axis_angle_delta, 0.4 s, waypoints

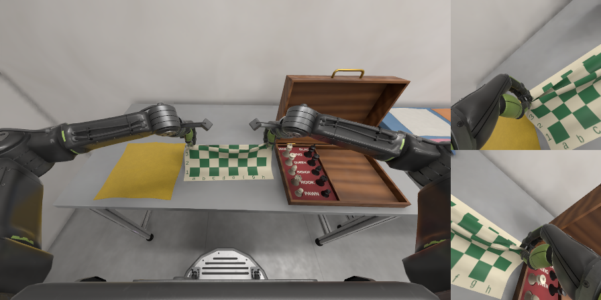R 503 -169 103, 1 0 -100, 100 -3 1, 0, tips 17 44 122, 23 58 125, 5 56 123, -10 43 56, -22 42 51. L 509 133 102, 1 0 -100, -100 3 -1, 0, tips 16 -45 122, 23 -54 124, 5 -53 123, -10 -43 56, -22 -41 51. Base. Head 0 49. Camera 101 -1 530, 66 0 -75, 0 -100 0

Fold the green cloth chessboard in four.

right position: 0.5 0.8 3.4; rotation: 0.08 0.99 0.12 0.1; thumb: 0.1 2.0 -1.0; index: -0.2 -1.2 -0.5; middle: 0.0 -1.0 -0.5; ring: 0.0 0.0 0.0; little: 0.0 0.0 0.0
left position: 0.6 1.0 3.3; rotation: 0.58 0.65 -0.49 0.1; thumb: 0.2 -2.0 -1.0; index: -0.2 1.1 -0.4; middle: 0.0 0.9 -0.4; ring: -0.1 0.1 0.1; little: 0.0 0.0 0.0
base: 0.0 0.0 0.0
